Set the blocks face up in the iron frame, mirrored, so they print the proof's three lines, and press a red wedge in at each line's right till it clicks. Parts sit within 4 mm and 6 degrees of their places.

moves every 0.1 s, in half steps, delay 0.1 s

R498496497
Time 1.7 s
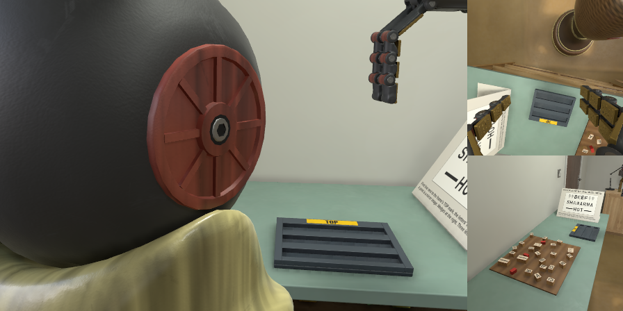C515 R568517388500600500401500486132e506403315

B502501500
B507504500
B513509500
B520514500
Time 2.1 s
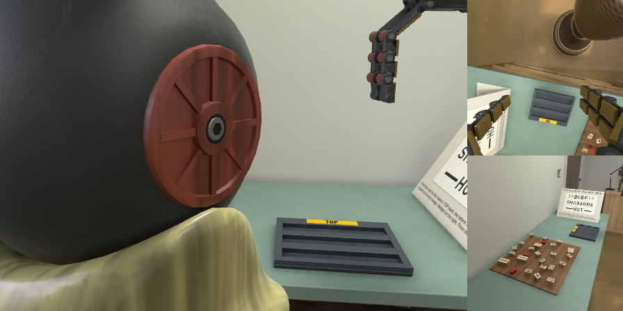C515 R567517388500600500401500486132e506403316

B526518500
B532521500
B536524500
B540527500
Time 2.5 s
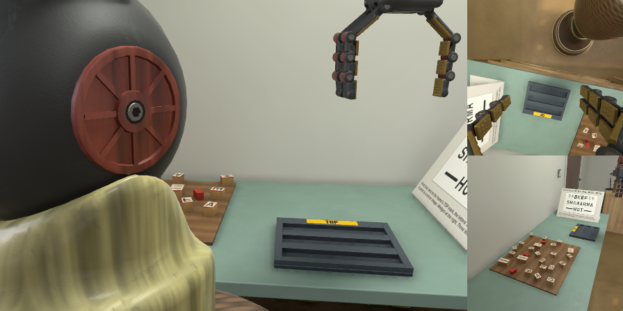C515 R556517400500600500401500486132e497403326

B543529500
B545530500
B545531500
B545530500
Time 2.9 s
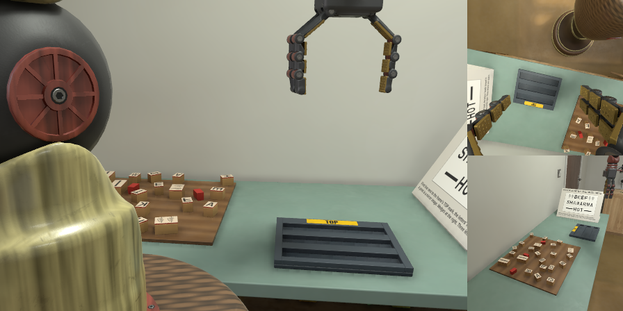C515 R542517417500600500401500486132e482403342

B544529500
B541527500
B537525499
B532522499
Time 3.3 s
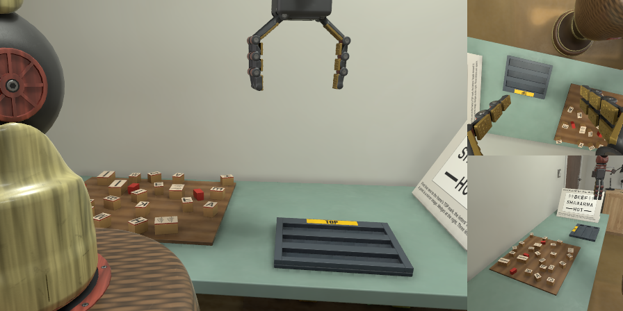C515 R529517431500600500401500486132e468403358

B526518500
B521514500
B514509500
B507505500
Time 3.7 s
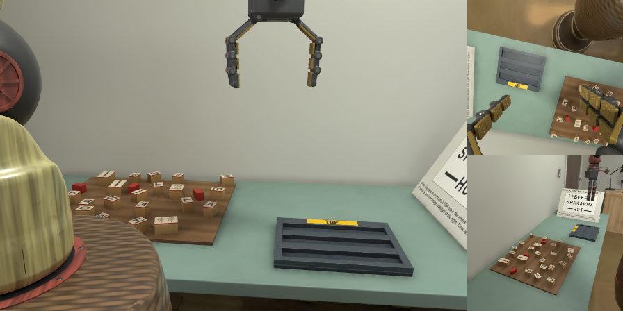C515 R518517442501600500401501486132e458403369

hold
hold
hold
R497498502
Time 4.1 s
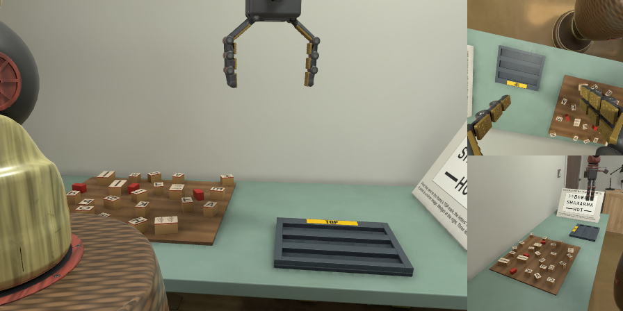C515 R518517442500600500401500486132e456403370

hold
hold
hold
R498498497500502500460
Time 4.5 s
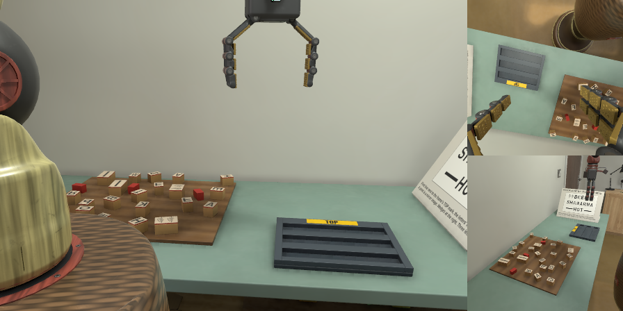C515 R518517443500600500401500486132e457403371

R490506499500506500460
R479518503500514500460
R454544508500536500500
R431570512500556500460
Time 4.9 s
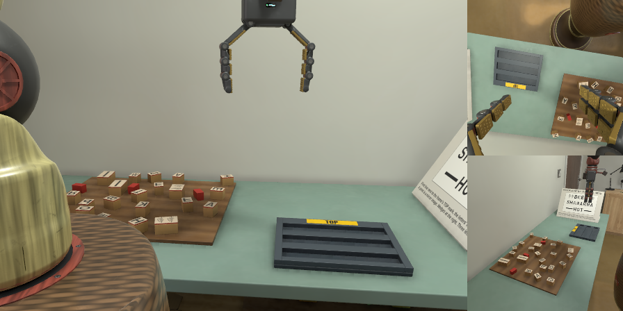C515 R515521444500600500400500495128e456404371

R415590517500570500460
R407598519502576499460
R403604519502578499460
R403602519503580501460
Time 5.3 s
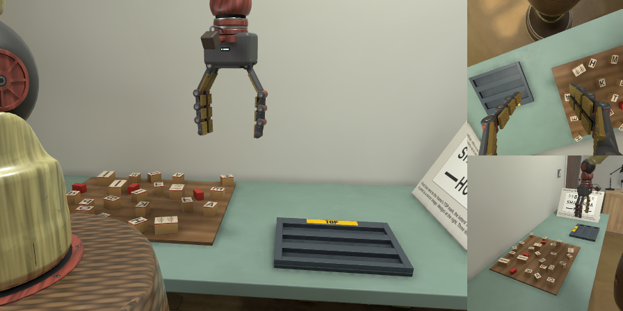C515 R497541449501600499411501546094e455406377

R404602518501580502460
R406600517501578502464
R412594516503572501500
R423582515503564501500
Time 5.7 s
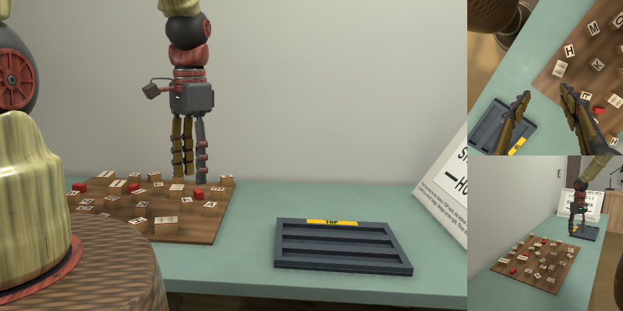C515 R477563454501600499451501587057e453413389

R440562512503550501500
R456544507503536501500
R474524503503522501500
R488510500501510502500
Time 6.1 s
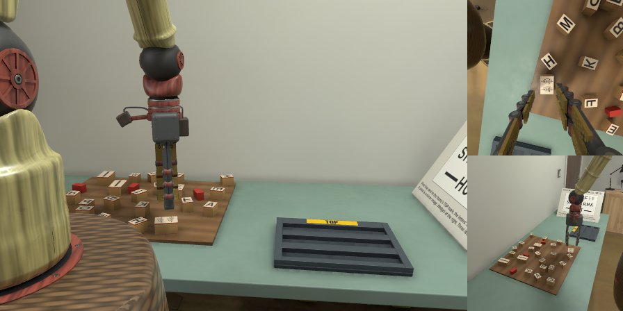C515 R465576456501600499483501598044e451419400

hold
hold
hold
hold
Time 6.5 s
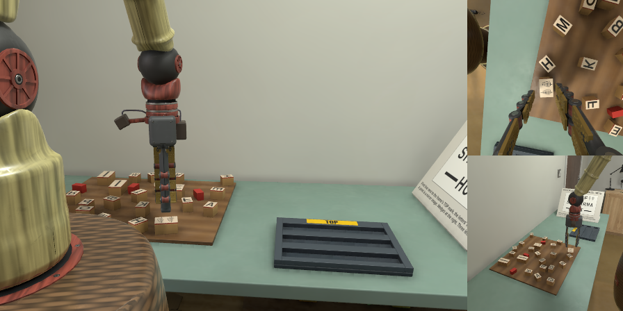C515 R465577457500600500485500599044e450420401

R498496497
R498494497
hold
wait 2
R500516500
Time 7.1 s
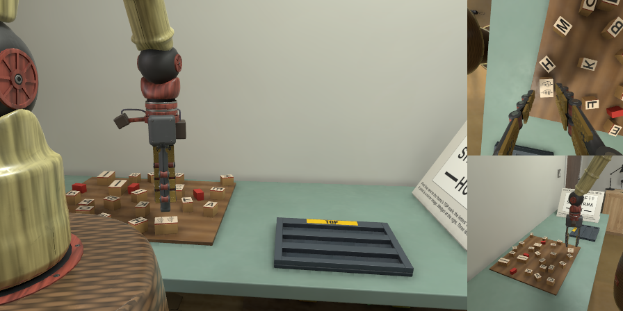C515 R465576456500600500485500599044e450420401

R499534503
R499542503
R499538503
R498528497
